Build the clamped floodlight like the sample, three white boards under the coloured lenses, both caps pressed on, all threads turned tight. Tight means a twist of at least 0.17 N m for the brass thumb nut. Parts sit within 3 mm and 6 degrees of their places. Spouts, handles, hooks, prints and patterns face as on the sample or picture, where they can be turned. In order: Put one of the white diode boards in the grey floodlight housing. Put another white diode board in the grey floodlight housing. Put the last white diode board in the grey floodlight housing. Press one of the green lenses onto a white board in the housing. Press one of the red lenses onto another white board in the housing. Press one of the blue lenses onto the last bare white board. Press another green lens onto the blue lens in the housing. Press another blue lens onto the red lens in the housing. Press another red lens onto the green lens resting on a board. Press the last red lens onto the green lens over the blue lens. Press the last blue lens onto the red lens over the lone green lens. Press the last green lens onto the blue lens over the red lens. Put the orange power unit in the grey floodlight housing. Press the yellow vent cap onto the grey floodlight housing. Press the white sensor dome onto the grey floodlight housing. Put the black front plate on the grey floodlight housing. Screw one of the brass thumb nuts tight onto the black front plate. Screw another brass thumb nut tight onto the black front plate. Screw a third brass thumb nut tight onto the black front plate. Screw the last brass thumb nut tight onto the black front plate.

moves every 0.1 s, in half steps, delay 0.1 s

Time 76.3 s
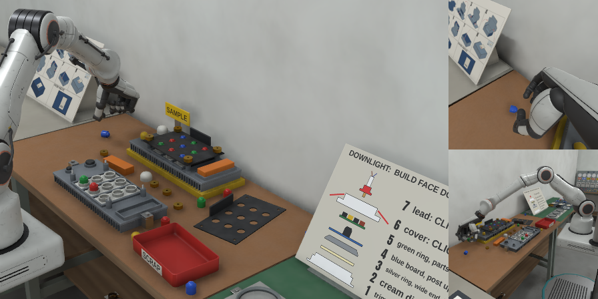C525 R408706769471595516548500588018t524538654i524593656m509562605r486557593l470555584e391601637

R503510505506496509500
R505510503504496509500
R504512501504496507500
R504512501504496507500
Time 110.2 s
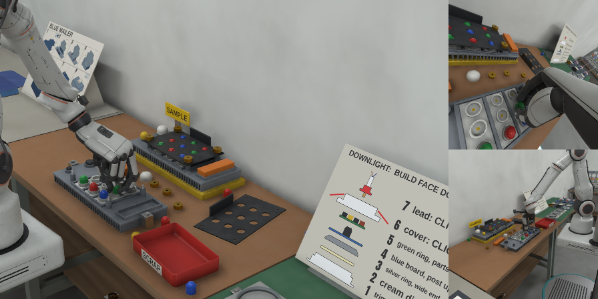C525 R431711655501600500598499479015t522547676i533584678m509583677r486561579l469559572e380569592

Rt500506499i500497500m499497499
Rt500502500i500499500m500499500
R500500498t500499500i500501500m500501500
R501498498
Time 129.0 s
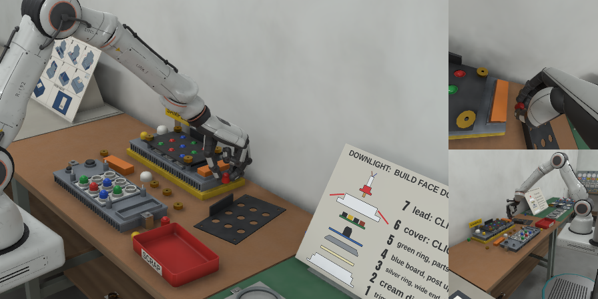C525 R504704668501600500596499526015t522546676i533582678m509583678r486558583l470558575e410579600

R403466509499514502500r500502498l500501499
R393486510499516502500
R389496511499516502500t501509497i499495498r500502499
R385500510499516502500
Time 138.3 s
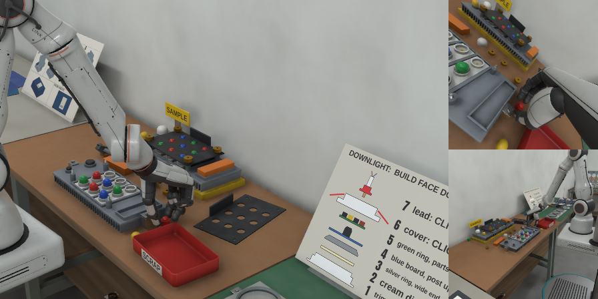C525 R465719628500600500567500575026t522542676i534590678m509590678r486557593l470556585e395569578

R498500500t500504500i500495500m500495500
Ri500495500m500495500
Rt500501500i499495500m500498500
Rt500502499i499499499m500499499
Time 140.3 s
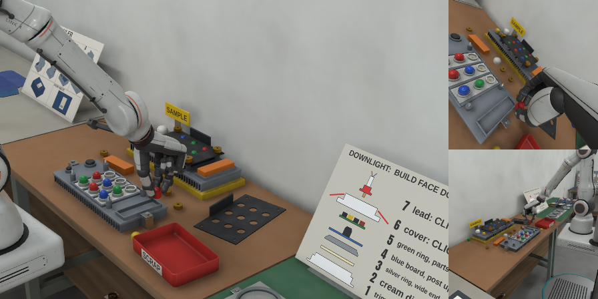C525 R458701637501600500546500589015t522548676i534584678m509584678r486560580l469559572e381566572

R445488569500464502500
R443500571500464502500
R445510569502466501500
R452524557503470503500
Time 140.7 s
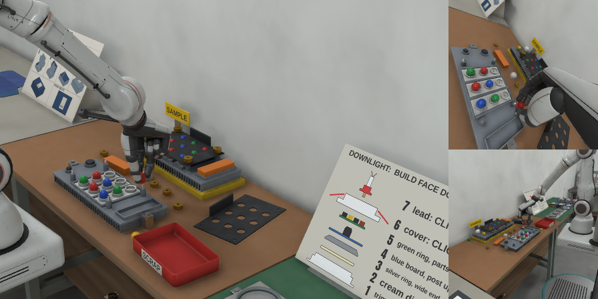C525 R446699652502600498522501598015t522548676i534584678m509584678r485561579l469560572e381566574

R467536541503478503500
R483534523502486501500
R493524506
R498512500504498501500
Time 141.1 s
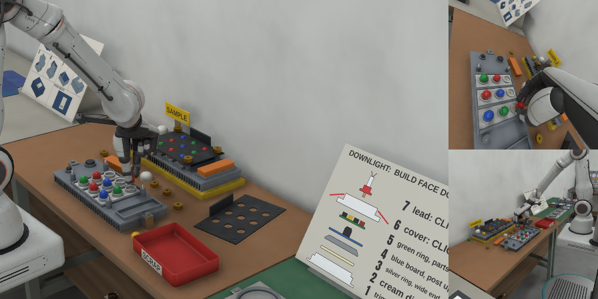C525 R439705661501600498504502600015t522548676i534584678m509584678r485561579l469560572e388568581

hold
hold
hold
R500500498
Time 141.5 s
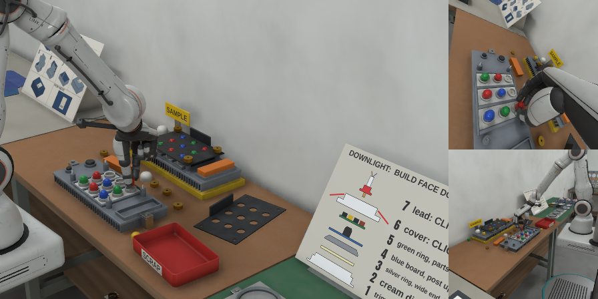C525 R439707661501600500503500600015t522548676i534584678m509584678r485561579l469560572e389568582

R500504498
R500506498
R500508498
R500508498
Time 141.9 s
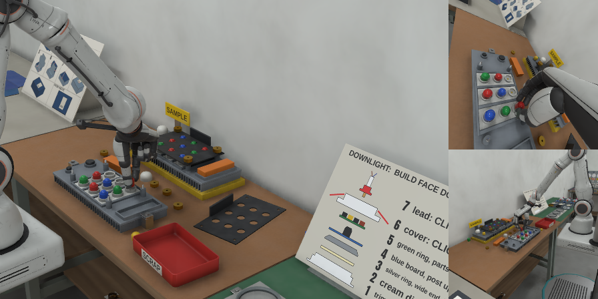C525 R439708661501600500503500600015t522548676i534584678m509584678r485561579l469560572e390568583

R500508498
R500506498
R500506498
R500506498t500508498
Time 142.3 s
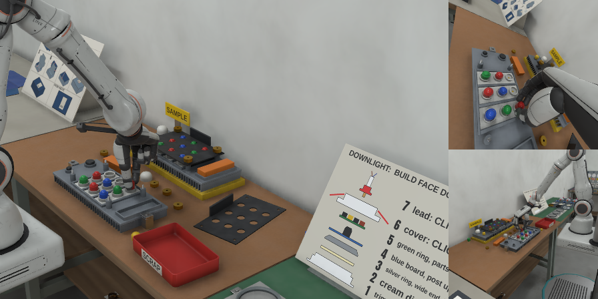C525 R439710661501600500503500600015t522548676i534584678m509584678r485561579l469560572e391569584

R500508498
R500506500
hold
hold
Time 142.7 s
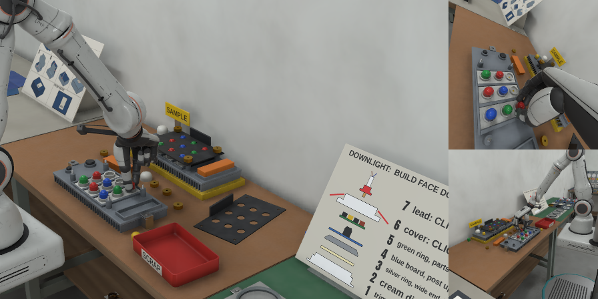C525 R439711662501600500503500600015t521547676i534583678m509584677r485561579l469560572e392569585

hold
Rt500507498i500498499m500497499
R500500498t500502500i500499500m500499500
Rt500499500i500501500m500501500
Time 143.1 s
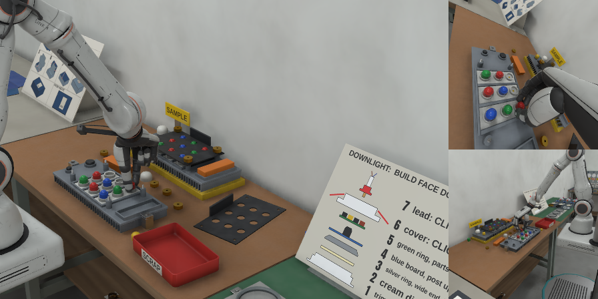C525 R439711662501600500503500600015t521547676i534583678m509583677r485561579l469560572e392569585

R500498498t500499500i500502500m500501500
R500492498t500499500i500502500m500502500
R501480498t500498500i500503500m500503500
R513464493t500497500i500503500m500504500
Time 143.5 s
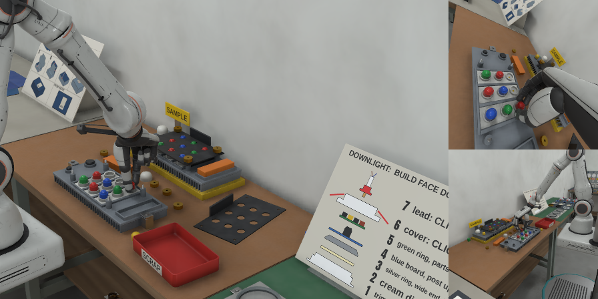C525 R439711661501600500503500600018t521545677i534585678m509585677r485561579l469560572e392569584

R528454487500504498500t500499500i500502500m500502500r500499501l500499501
R556462476499506494500t500501500r500498506l501498505
R582474466498508492500r500498505l500498504
R593486461498508492500t500501500m500500501r500498509l501498508
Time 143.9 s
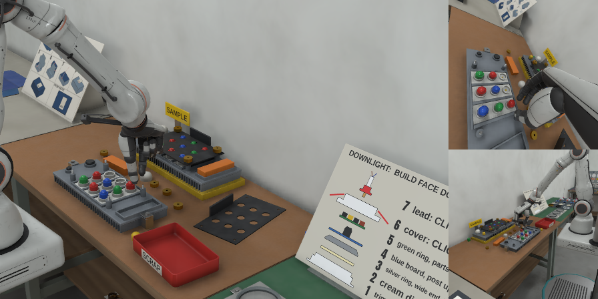C525 R445702659503600500506500600023t521543677i534588678m509588677r486559581l468559574e388567580

R595492458498510492500r500500506l500500505
R593496459498510490500i500501500m500501500r500500505
R593498461497510488500r500500503l501500502
R593498461497510488500r500500503l501500502
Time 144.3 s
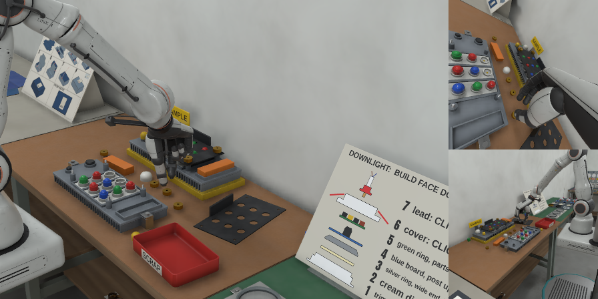C525 R466700650508600499513500599022t521544677i534588678m509588678r486558590l469557581e394569580

R591500461497512488500
R593500461497512488500r500499502l500499502
R595498460497512486500
R593498461497512486500r500499501l501499501
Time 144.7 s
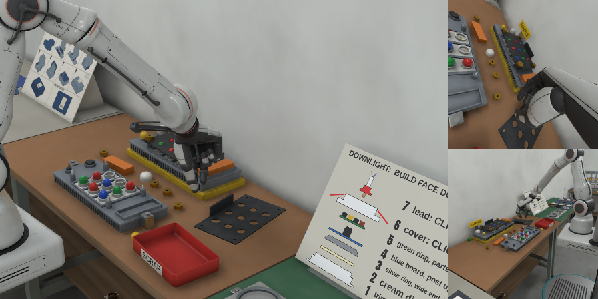C525 R487700642515599496521500598023t521544677i534589678m509589678r486558593l469557583e402571581

R591498461497512486500l501499501
R593498461497512486500
R594498463497512488500
R594500463495510489500
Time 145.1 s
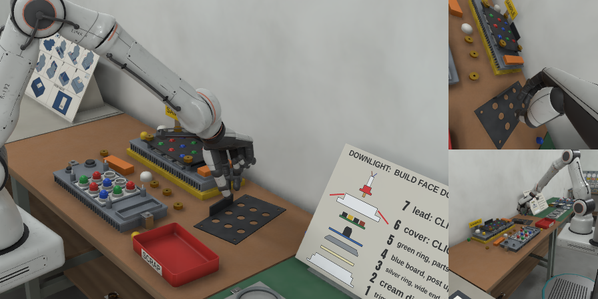C525 R509700633523597492530500595023t521544677i534589678m509589678r486557594l470555585e411575580

R592500463495510489500
R592502463497512488500
R594504463497510488500
R591510461495510489500
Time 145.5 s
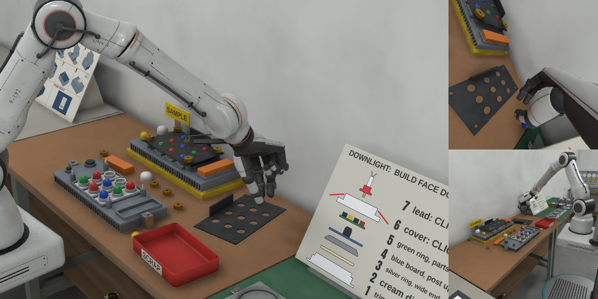C525 R530700624528595488538501593023t521544677i534589678m509589678r486557594l470555585e421580580

R588516464495510489500
R571526472498508490500
R553534481498506492500
R527530491
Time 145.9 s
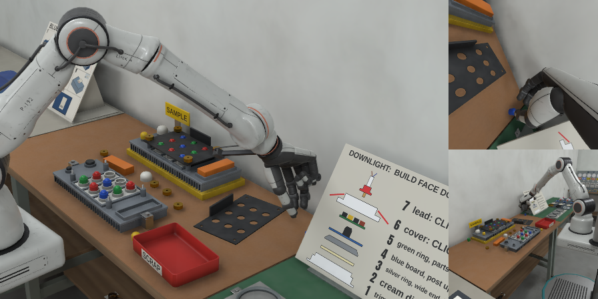C525 R549704616532593483544501590023t521544677i534589678m509589678r486557594l470555585e432589580

R508522498499500494500
hold
R498502500
hold
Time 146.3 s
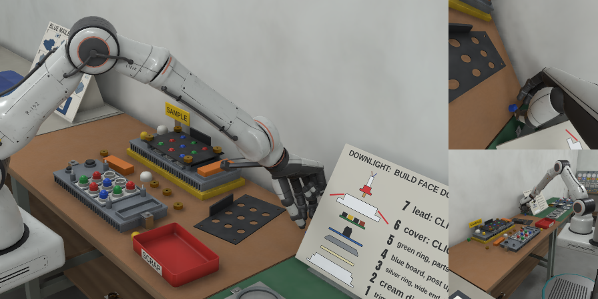C525 R553710615534592482545501589023t521544677i534589678m509589678r486557594l470555585e436592580

R498498500
R498500500
R502508500
R505518497
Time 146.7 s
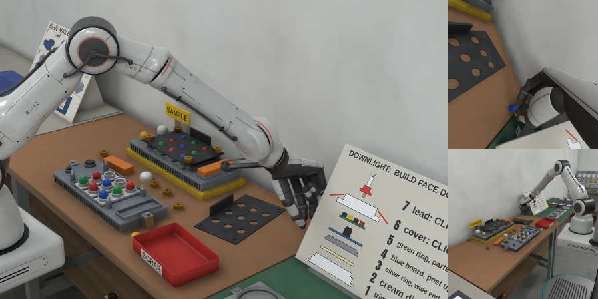C525 R553710615535592482545501589023t521544677i534589678m509589678r486557594l470555585e436592580

R509526496
R511528493
R507524494
R505516497t500503500i500498500m500498500
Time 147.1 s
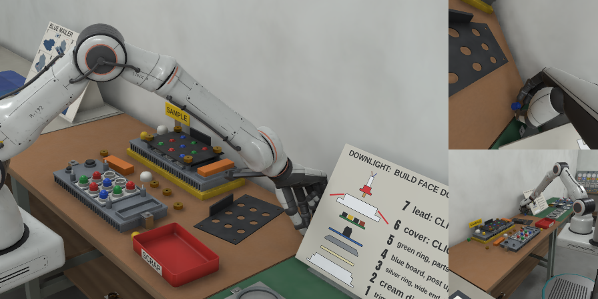C525 R556716614535592482545501589023t521544677i534589678m509589678r486557594l470555585e439596580

R504508499t500505500i500496500m500496500
R500504500t500505500m500496500
R498502499t500500499i500499500m500496500
Rt500499499i500501500m500496500
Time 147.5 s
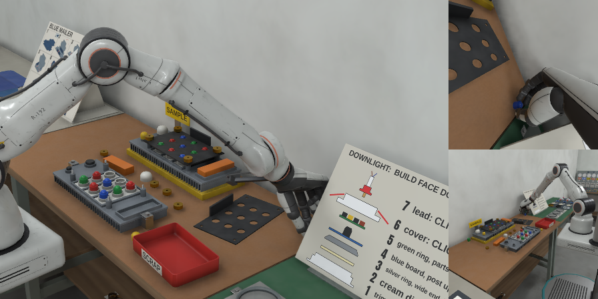C525 R557718614535592482545501589017t521547677i534586678m509585678r486557594l470555585e441598580

Rm500496500
R498500500m500496500
Rt501502500i499499500m500501500
Rt501505499i499497499m500500499r500501497l500501497
Rr500500496l501501496
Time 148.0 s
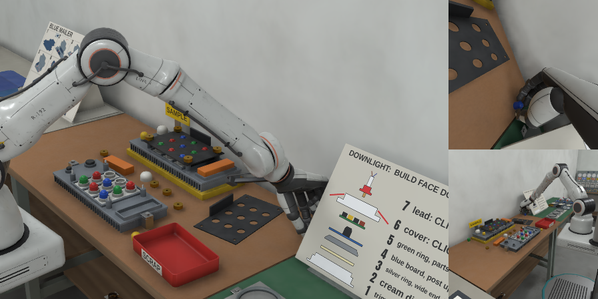C525 R557719614535592482545501589017t521546676i534587678m509582678r486557594l470555585e441598580

Rm500499499r500500496
Rt501505499m500498499r500500496l501501496
Rt501506499i500497500r500500496
Rr500501496l500501497
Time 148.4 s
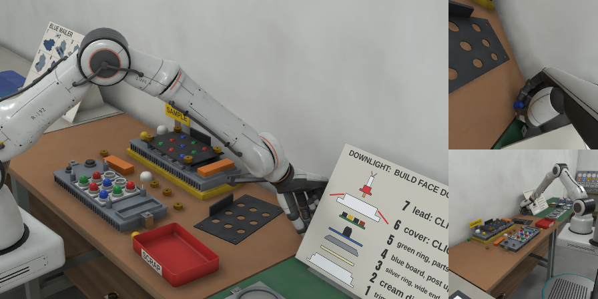C525 R557719613535592482545501589016t521547676i533587678m509582677r486557589l470556580e441598580

Ri500497499r500501496l500501497
Ri499496498m500497499r500501496l500501497
R497496503t501507498r500501496l500501497
R492496508t501505499i499497499m500498500r500501496l500501497
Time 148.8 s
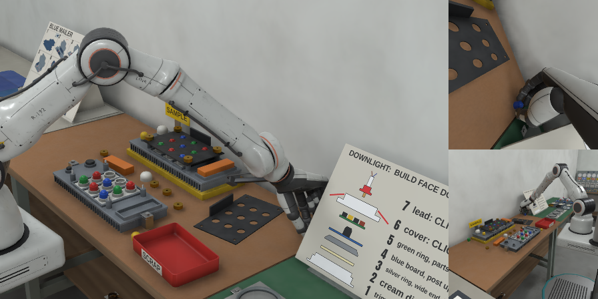C525 R557719613535592482545501589015t521548676i534586678m509582677r486558584l469558576e441598580

R485496514m500499500
R480496519r499502498
R477496524i500495499
R476498527
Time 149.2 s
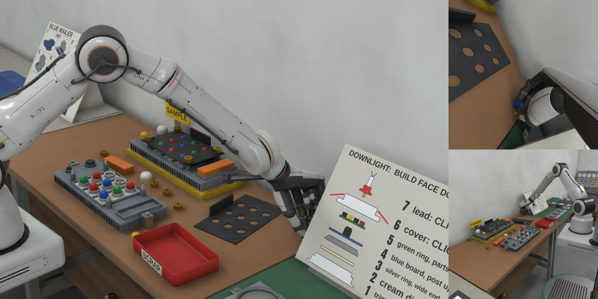C525 R554718617535592482545500589014t521548676i534587678m509581677r486559581l469559573e440596581

R475498531
R476498527
R480496521t500506498m500498500
R485498516
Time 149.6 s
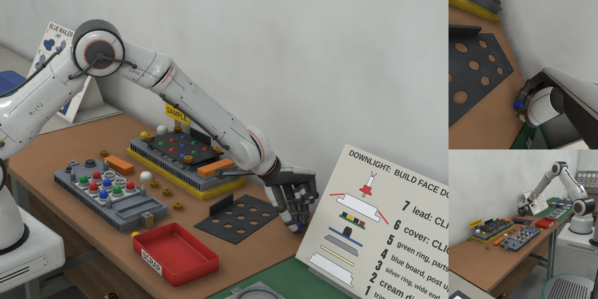C525 R549718623535592482545501589014t521548676i534586678m509581677r485560580l469559573e437594584

R490502509
R495502503
hold
Rt502507499i499495499r500501499
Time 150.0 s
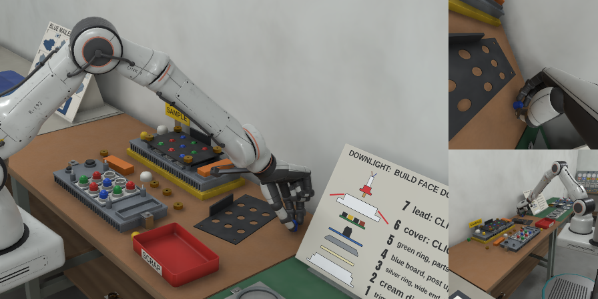C525 R547718625535592482545501589013t520548676i534586678m509580677r485560580l469559573e436594585

Rt502508498l500500499
Rt502509498i498494499
Rt501505499i499497499
R496500501t500499500i500500499m500499500r500499500l500500501
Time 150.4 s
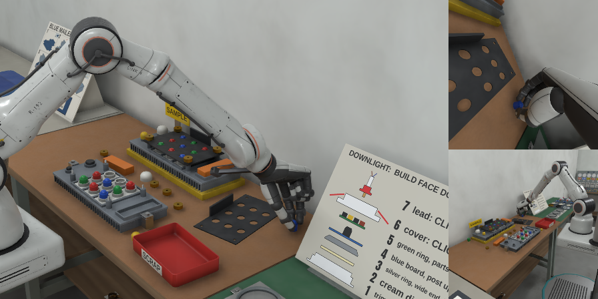C525 R547718625535592482545500589013t521548676i534586678m509580677r486561580l468559572e436594585

Ri501501500m500501500
R498498500t500498500i500502500m500502500
R498492499t500498499i500503500m500504500
R498484499t500498500l501500500
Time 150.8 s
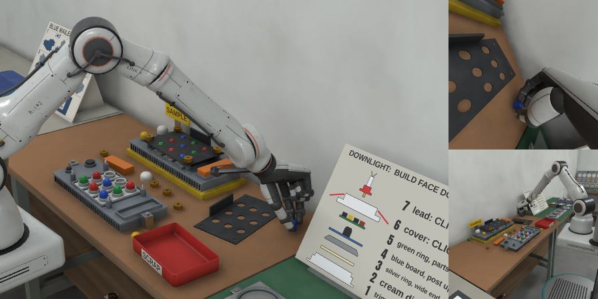C525 R547718625535592482545501589016t521546676i535587678m509580677r486560580l468559573e436594585

R500476500503504503500t500499500i500501500m500505500r500499502l501500502
R502470500506508509500i500499500m500505500r500498506l501498505
R503468497510512514500t501496500i500503500m500508501r500499505l502497507
R505474497512516522500r500499509l501499505
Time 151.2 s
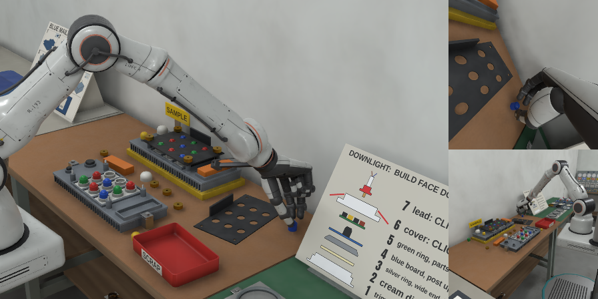C525 R547714625532593483547500588021t520544676i534589678m509586677r486559582l468558575e435592584

R505480495515520527500i499503500l500501504
R505482495519520526500m500502500r500499507l500500502
R505484497518518522500r500500503l500500502
R504486499515516519500r500500502l501499502
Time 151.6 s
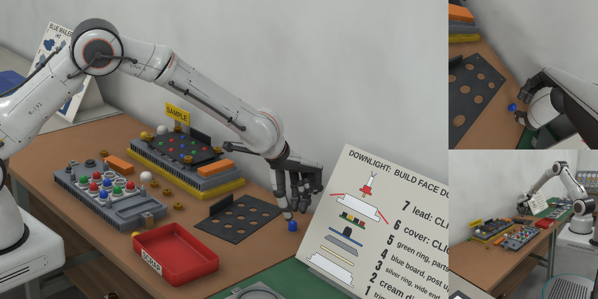C525 R548710625512599491559500581030t521541676i534592678m509592678r486557591l469557581e437594582

R502490500512512514500r500500501
R500498500508508508500
R500504500l501499501
hold
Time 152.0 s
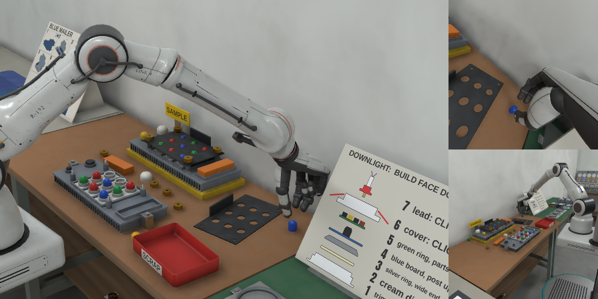C525 R548709625500600499566501575030t521541676i533592678m509593678r486557594l469556583e440597581

Rl500499501
hold
Rl500500501
hold
hold
R498496500
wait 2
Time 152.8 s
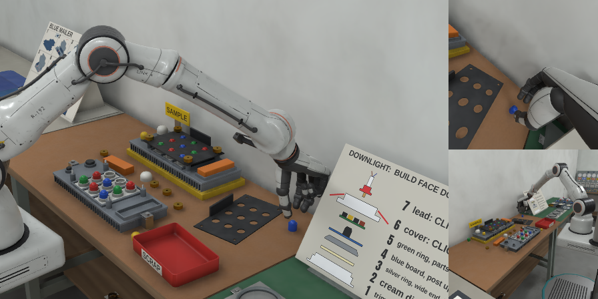C525 R548709625500600499567500575030t521541676i533592678m509593678r486557594l469556585e440597581

hold
R496510499
R494522499
R494532499
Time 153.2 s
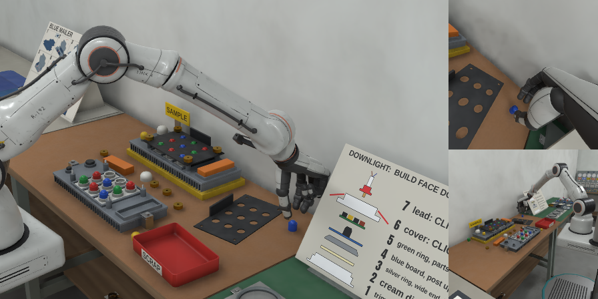C525 R548711625500600499567500575030t521541676i533592678m509593678r486557594l469556585e440597581

R494530499
R496526499
R498518500t500501500i500498500m500497500
R498512500t500504500i500496500m500495500
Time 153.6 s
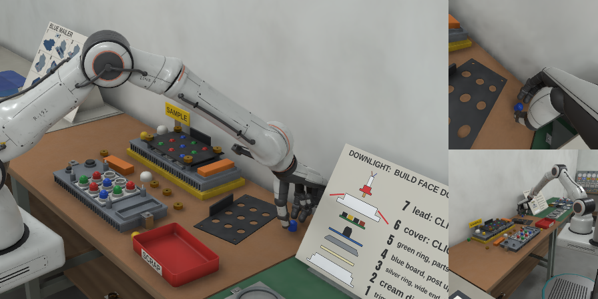C525 R547717625500600499567500575030t521541676i533592678m509593678r486557594l469556585e442600581

R498506499i500496500
R498502499i500495500m500495500
Rt500503500i500495500m500495500
Ri500495500m500495500
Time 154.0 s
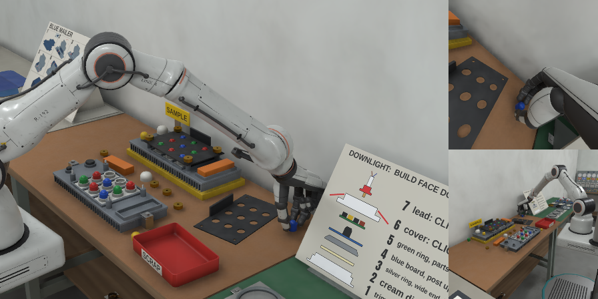C525 R547719625500600499566500575021t521544676i533587678m509587678r486557594l469556585e443601582

Rt500503500i500495500m500495500
Rt500498500i500495500m500500499
Ri500495500m500501499
Rt500504499i500499499m500498499
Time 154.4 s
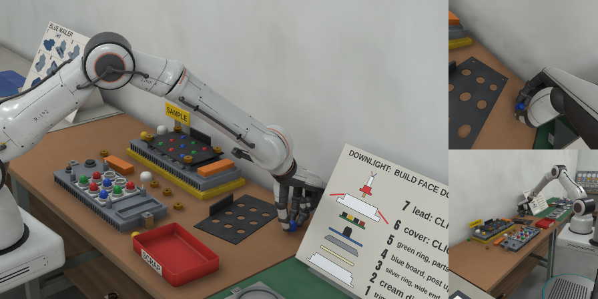C525 R547719625500600499566500575017t521544677i534581678m509584678r486557594l469556585e443600582

Rt501510498i500499499m500495499r500500497l501500497
Rt501509498i500500499m500496499r500500496l501501496
Rt501506499m500497499r500500496
Rt501506499i499498499m500496499r500500496l501501496
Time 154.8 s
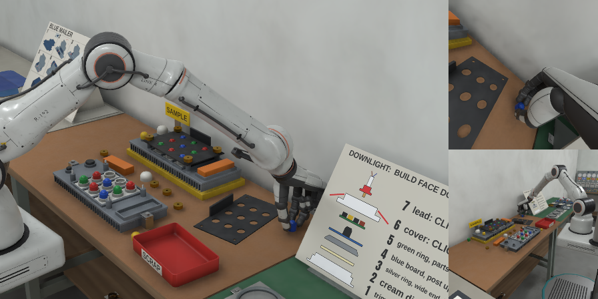C525 R547719625500600499566500575015t522546676i534582678m509583678r486557591l470556582e443600582

R498488500t500507499i499497499r500500496
R496476501500502500500r500500496l501501497
R487456505500506500500t500507498r500501496l500501497
R472442511500510500500m499495498r500501496l500501497
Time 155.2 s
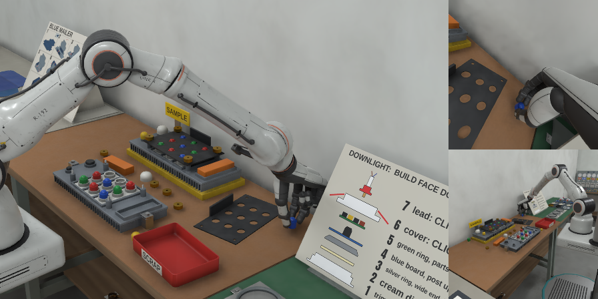C525 R547716625500600499567500574015t522546677i534582678m509583678r486557586l470557578e442599582

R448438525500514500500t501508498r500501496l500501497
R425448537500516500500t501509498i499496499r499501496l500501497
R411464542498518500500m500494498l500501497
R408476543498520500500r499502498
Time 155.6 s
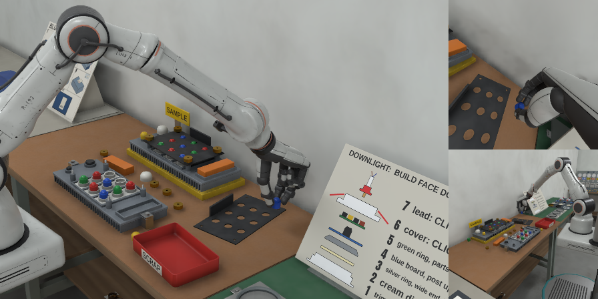C525 R534704631501600500575499566015t522546676i534582678m508583678r486558581l469559574e430587583

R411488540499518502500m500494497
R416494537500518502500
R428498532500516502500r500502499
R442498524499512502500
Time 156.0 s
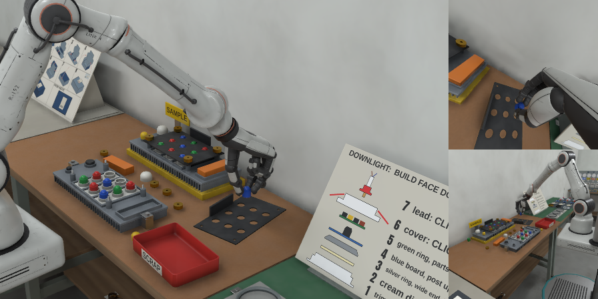C525 R516702640501600500584499554015t522546677i533581678m509582678r486560580l469559572e415578586

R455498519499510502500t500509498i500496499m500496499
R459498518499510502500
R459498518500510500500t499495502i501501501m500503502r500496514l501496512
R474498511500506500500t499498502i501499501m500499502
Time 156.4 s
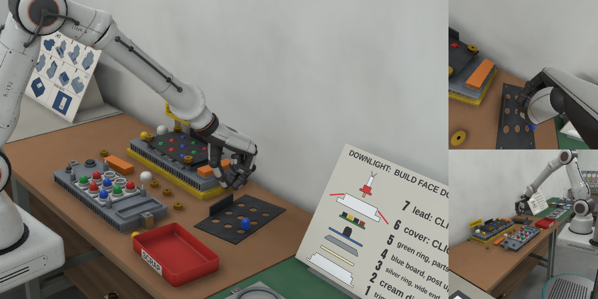C525 R506702644501600500588500547000t522556674i533577677m509577676r486561580l469559572e408574587

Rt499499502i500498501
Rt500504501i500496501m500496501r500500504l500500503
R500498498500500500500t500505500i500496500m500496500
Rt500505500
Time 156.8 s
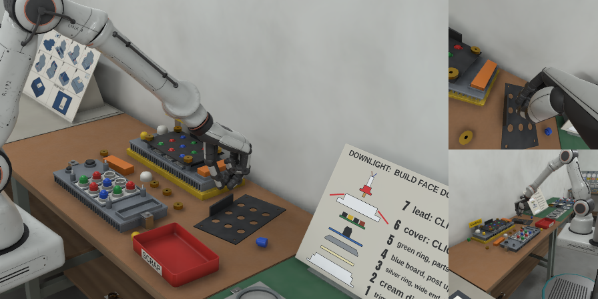C525 R504702645501600500589500545000t522555677i534575679m509576678r486557594l470555584e406574587

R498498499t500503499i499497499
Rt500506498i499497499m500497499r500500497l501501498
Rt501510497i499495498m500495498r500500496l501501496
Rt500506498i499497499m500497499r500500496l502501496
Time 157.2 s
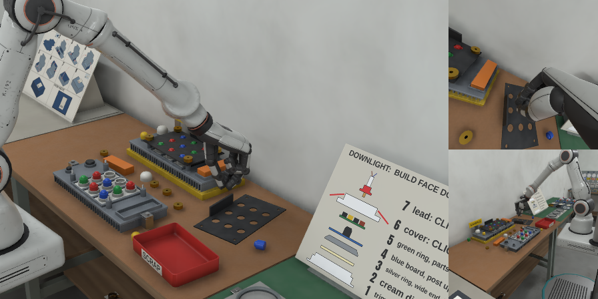C525 R504702645501600500589500545000t521558676i533573678m509573678r486557592l470556583e406574587

Rt500503499i500502500m500498498l501500498
Rt499486503i502517504m499491490
Rt500468505i500542505m497481464r500500501l501500501
Rt497443503i493562501m498485444r500500503l500500502
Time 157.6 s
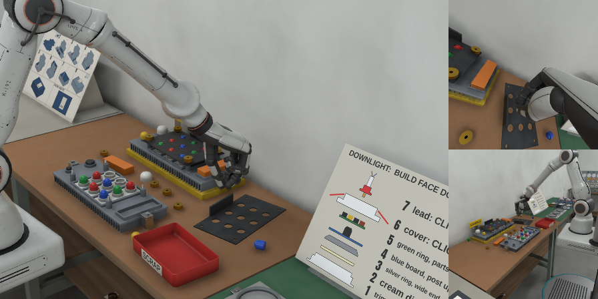C525 R504702645501600500589500545001t521553678i535582680m508567672r486557590l470556580e406574587

Rt500443497i488553496m500499443l500500503
Rt501459495i490532494m502507465r500500503
Rt502477495i493515495m502506486l500499502
Rm501502496
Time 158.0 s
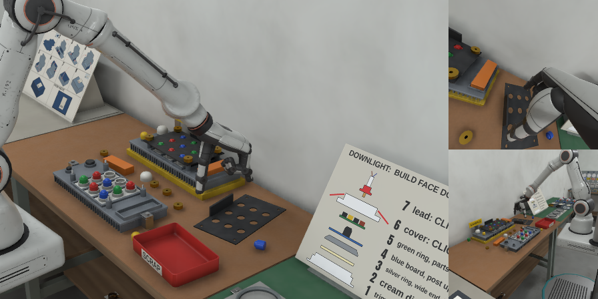C525 R504702645501600500589500545089t521491677i524643678m508560608r486557593l470556583e406574587

hold
hold
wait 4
R501498496502504500500t500511502i500488502
R504498491502508500500t500517502i500483502
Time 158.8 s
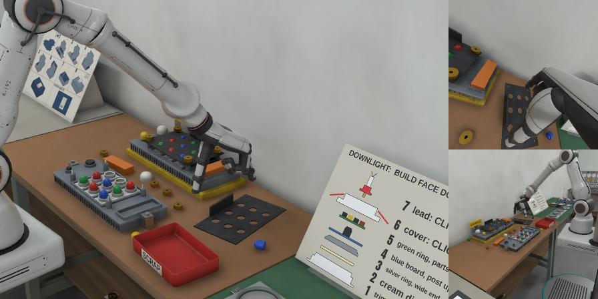C525 R504702645501600500589500545099t522484675i521648676m508562606r486557594l470555584e406574587

R506498482502516501500t500516501i500484501
R507498478505524503500t500511500i500488500
R510498473507530502500t500510500i500488500
R511496470506532501500t500513500i500487500
